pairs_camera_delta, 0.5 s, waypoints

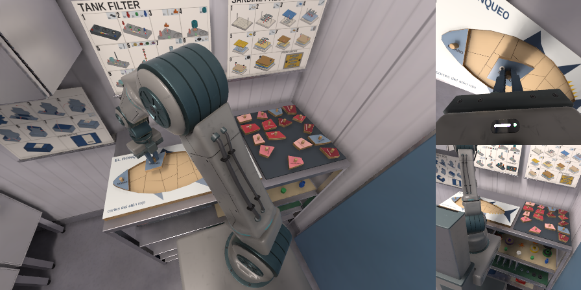R -256 55 679, 1 66 75, 64 -58 51, 12. Base. Head -17 49. Camera 640, 0 -66 -75

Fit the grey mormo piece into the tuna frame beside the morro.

position x=-79 y=+21 z=+11 rotation rx=-0.1 ry=-6.2 rz=-6.6 grip=-12 | base forward=+0 left=+0 turn_left=+0.0
